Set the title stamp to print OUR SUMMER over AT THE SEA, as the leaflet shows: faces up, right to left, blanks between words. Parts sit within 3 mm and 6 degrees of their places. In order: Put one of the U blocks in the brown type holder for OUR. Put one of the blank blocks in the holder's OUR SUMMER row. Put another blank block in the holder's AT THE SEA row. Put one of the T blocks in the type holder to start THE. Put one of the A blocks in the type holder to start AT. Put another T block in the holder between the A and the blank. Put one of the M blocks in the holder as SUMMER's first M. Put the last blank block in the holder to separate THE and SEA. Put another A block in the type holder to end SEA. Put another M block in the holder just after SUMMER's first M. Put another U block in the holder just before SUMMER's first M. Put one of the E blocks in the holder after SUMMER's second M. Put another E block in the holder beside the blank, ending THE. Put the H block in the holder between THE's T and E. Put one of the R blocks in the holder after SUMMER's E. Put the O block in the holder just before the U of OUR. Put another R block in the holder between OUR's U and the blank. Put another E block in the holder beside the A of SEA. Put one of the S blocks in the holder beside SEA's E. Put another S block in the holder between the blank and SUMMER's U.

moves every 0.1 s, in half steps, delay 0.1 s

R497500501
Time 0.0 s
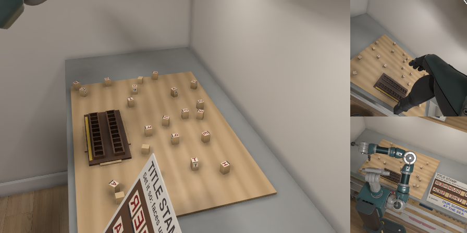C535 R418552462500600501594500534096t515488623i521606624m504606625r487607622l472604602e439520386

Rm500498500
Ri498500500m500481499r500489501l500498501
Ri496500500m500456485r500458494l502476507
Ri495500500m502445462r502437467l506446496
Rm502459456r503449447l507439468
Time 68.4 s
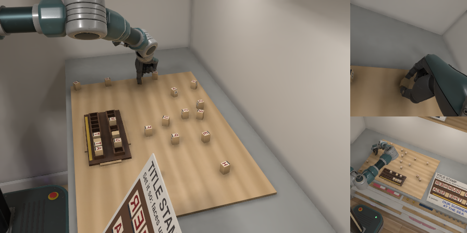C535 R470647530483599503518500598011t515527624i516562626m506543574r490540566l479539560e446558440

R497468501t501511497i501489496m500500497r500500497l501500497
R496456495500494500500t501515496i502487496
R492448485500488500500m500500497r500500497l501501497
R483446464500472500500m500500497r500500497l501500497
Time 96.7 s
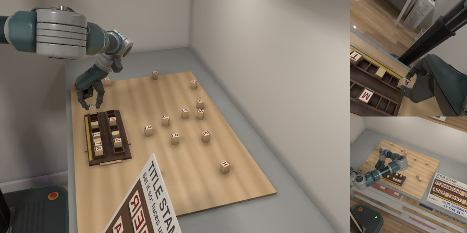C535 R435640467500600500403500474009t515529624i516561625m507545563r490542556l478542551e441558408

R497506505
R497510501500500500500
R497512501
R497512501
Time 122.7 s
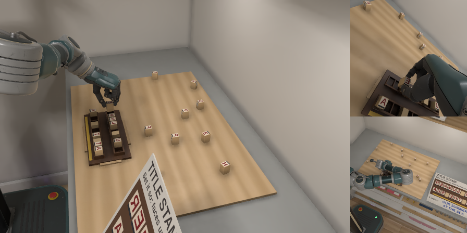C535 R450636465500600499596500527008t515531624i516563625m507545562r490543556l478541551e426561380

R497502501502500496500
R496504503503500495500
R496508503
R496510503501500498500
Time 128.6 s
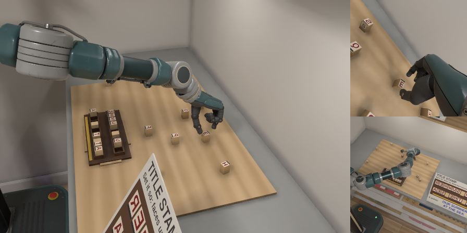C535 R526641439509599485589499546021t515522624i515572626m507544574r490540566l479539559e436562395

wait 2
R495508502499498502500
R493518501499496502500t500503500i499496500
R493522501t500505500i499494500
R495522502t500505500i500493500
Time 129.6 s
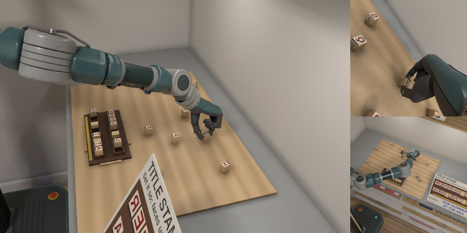C535 R526647439508599485588500548010t515528625i515563626m507544574r490540566l479539559e437564396

R495496502t501508498i501492497m500500499r500501499l500500499
R495492502t502513496i502488495m500500497r500500497l501500497
R497478501t502515495i503486495
R497466501t501516495i502485495m500500497r500500497
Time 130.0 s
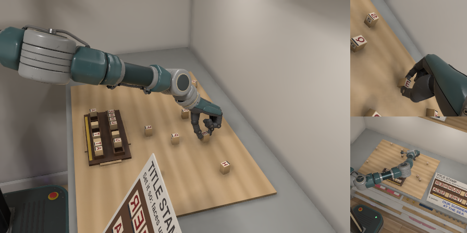C535 R526646439508599485588500548009t515529625i515561626m507544573r490540565l479539558e436564396

R492454502500506500500t501515496m500500497r500500497l501500497
R485448503500512500500i502485495m500500497r500500497e495466493
R473446504497528501500m500500497r500500497e494458494
R459448505497546501500m500500497r500500497l500501498e490464490
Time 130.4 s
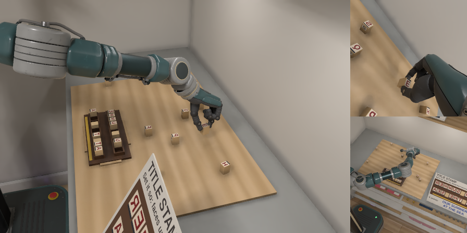C535 R524636439507599484591500542008t515529624i515561625m507544569r490540561l480539554e435556393

R443458505500564500500e492486489
R434470505500578500500m500500497r500501498e498494499
R429484505498584499500m500500497l500501499e510492519
R428494507497584501500
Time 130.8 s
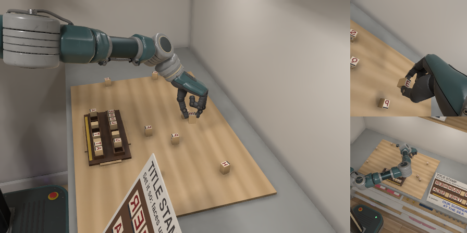C535 R513629440500599483600500501008t515529624i516561626m507544566r491540558l479540553e433554391

R427500509497584501500m500501498r499501499
R426500506499584502500
R425500505499584502500r499501499l500501499
R423500504498584504500e519502540
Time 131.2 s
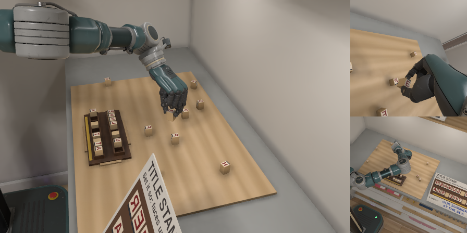C535 R498628441491599487581500442009t515529624i516561626m507545563r490541557l479541552e437552398

R424500507498584504500e514498533
R424500507499584502500t502515496r500501499e512508525
R422500506499584502500e508506518
R423500504499584502500e504490514
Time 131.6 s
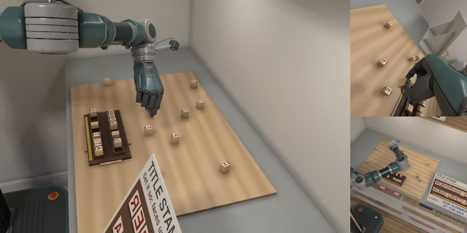C535 R480628442484599497524501403009t515529624i516561626m507545563r490542556l478542551e439553404

R423500504499586502500e499490502
R422498506501586503500e494502486
R422500506501584503500
R422500506501584503500
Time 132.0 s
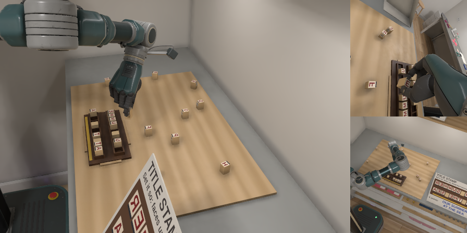C535 R464628444485599507462501407009t515529624i516561626m507545563r490542556l478542551e438552401

R419500507501584503500
R421502508501584503500
R431514506501574503500
R443526505502562501500
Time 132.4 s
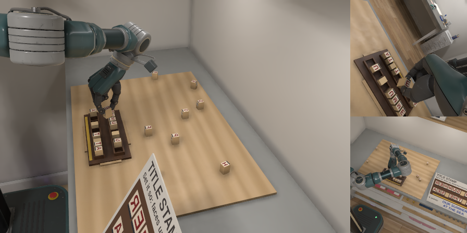C535 R450628445491599513420501441009t515529624i516561626m507545563r490542556l478542551e434554392

R458534507502544501500
R472536505502528501500
R486524504502514501500
hold
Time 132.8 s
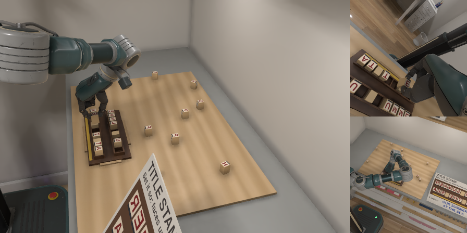C535 R440636445496599516404501473009t515529624i516561626m507545563r490542556l478542551e429559384

hold
hold
R497500501
R498504499500504500500
R498506499500506500500
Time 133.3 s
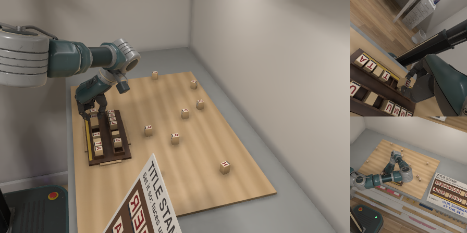C535 R440636446496598517404500474009t515529624i516561626m507545563r490542556l478542551e429559384

R497508501
R496510503
R497512501
R497512501
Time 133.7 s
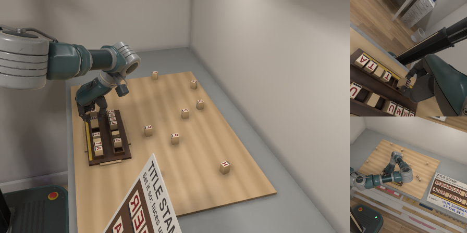C535 R440638445496598517403500476009t515529624i516561626m507545563r490542556l478542551e429560384

R497510501
R499508502
R499510502
R496510503
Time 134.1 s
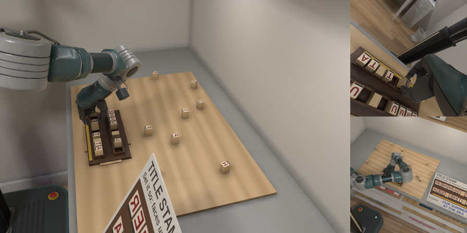C535 R441641445496598517403500476009t515529624i516561626m507545563r490542556l478542551e429561384

R496510503
R497510501
R497510501
R497510501
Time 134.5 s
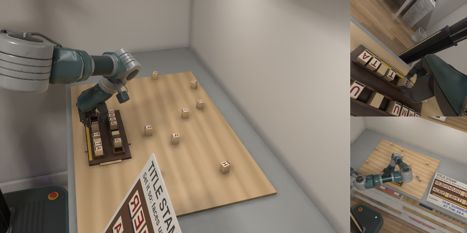C535 R440643445496598517403500476009t515529624i516561626m507545563r490542556l478542551e429562385

R499510502
R499508502
hold
R497498501
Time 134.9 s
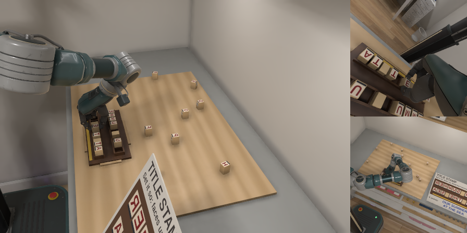C535 R440645445496598517403500476009t515529624i516561625m507545563r490542556l478542551e430563385

hold
R497500501
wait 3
Rt502514496i502486496
Rt501507498i501493498
Rt500499500i500500499
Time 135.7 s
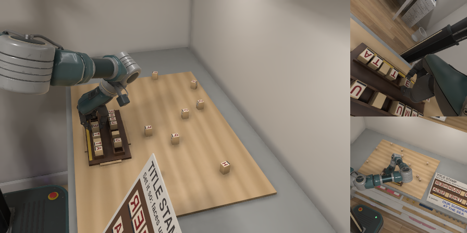C535 R440645445496598517403500476009t515529624i516561626m507545563r490542556l478542551e430563385

Ri500501500
Rt500499500i500502500
Rt500498500i500502500
Rt500497500i500503500
Rt500496500i500503500
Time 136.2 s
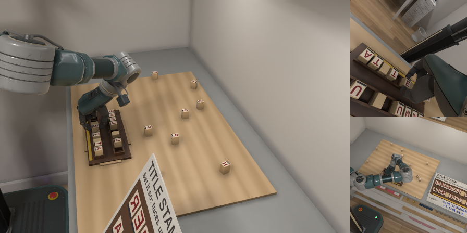C535 R440645445496598517403500476014t515526624i516564625m507545563r490542556l478542551e430563385

Rt500498500i499504500m500499504r500500503l500500502
Rt500501500m500499506r500499504l500499503
Rm499500506r500497504l501498506
R497488501t500498500i500504500m499500503r500499505l501498505
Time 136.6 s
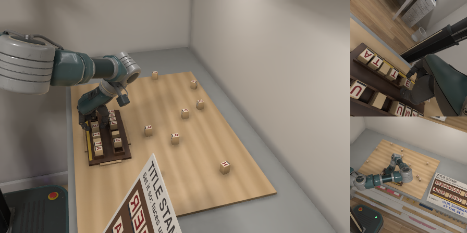C535 R440645445496598517403500476016t515525624i515568626m507544567r490541559l478541553e430563385

R497474501m500500502l500500503
R503464499500504500500t500497500m500500502r500500504l500500502
R508462498500510500500m500500502r500500502l500500502
R524462490500524500500m500500502r500500502
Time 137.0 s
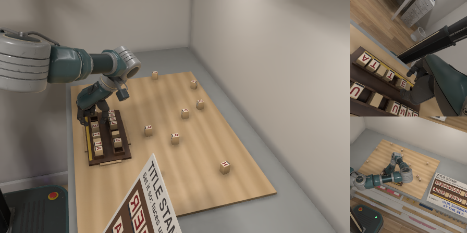C535 R441640445497598517402500478020t515523624i515572626m506544570r490540564l478540558e429561384

R545462483500540500500m500500502
R566468474500560500500m500500502r500500501l500499501
R584478466498576499500m500500502
R593486462498584499500
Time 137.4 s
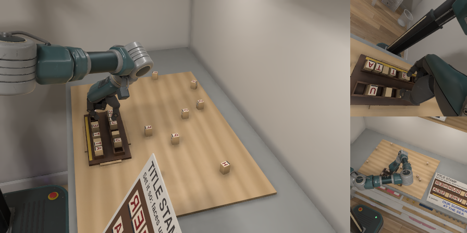C535 R456632439504598517402500522021t515522624i515572626m506544573r490540566l478539560e423560378

R596494461501586498500m500500502e487498486
R598500462499588497500e490498490
R597500463499588497500
R597498463499586497500
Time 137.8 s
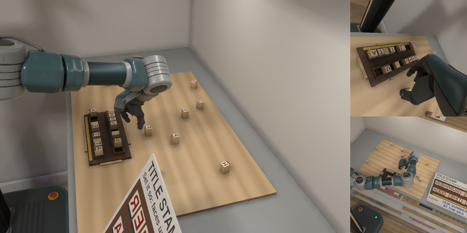C535 R478632430513599511436500577021t515522624i515572626m506544574r490540566l478539560e421560375

R600498463499586497500
R600500463498588499500
R599500464498588499500
R599500464499588497500
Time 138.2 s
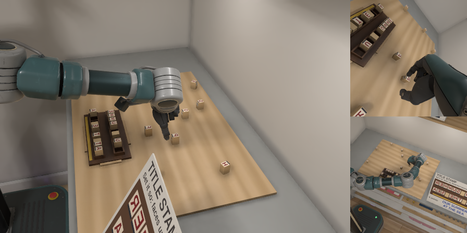C535 R500631421516599500496500600021t515522624i515572626m506544575r490540566l478539560e422561376

R601500464499588497500
R601498464497586496500
R601498464497586496500e539484546
R592508468497580496500e547490557
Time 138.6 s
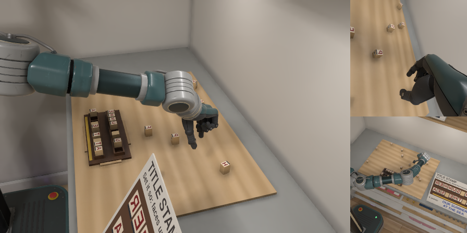C535 R522632411513599490558501581021t515522624i515572626m506544575r490540566l478539560e427559382

R579524475497568496500e547514561
R558538481496552498500e537536554
R536544488498534499500e529538547
R518534496499518497500
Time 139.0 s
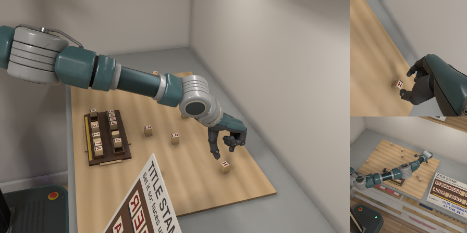C535 R535637406508599486584501554021t515522624i515572626m506544575r490540566l478539560e434562391

R504514502
hold
R495498502498500499500
hold
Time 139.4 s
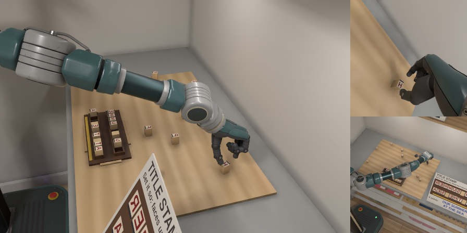C535 R537641405508599485587500549021t515522624i515572626m506544575r490540566l478539560e436564395

hold
R494504503
R489516503i500499500
R487524502t500505500i500494500
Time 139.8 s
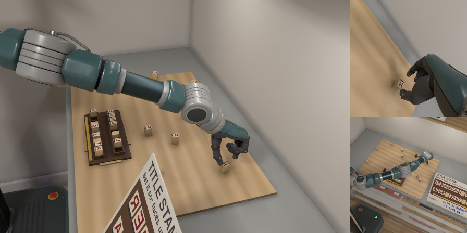C535 R537643406508599485587500549021t515522624i515572626m506544575r490540566l478539560e436565395

R492526502498500499500
R495518502i500494500
R496508503t500504500i500494500
Rt500504500i500494500
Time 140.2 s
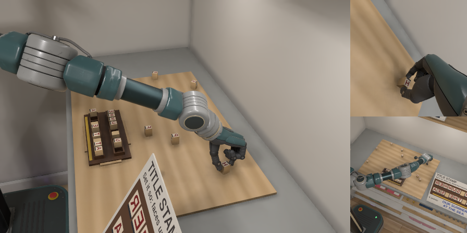C535 R536647405508598484587500549013t515527624i515566626m506544575r490540566l478539560e436567395

Rt500504500i501494500
Rt500501500i500497499
R495494502t500506498i501492497m500500498r500500499l501501499
R495482502t501512496i502487495m500500497r500500497l501500497
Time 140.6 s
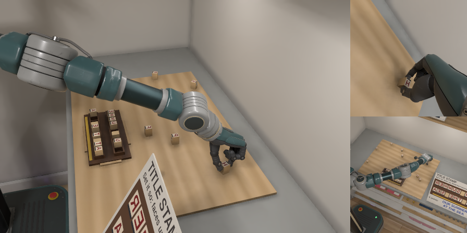C535 R536647406509598484587500549010t515528625i515562626m506544575r490540566l478539560e436567395

R496468503t501515495i502486495
R494458503500496500500t501515496i502487496m500500497r500500497l501500497
R487450507500492500500m500500497r500500497l501501497
R472444510500480500500m500500497
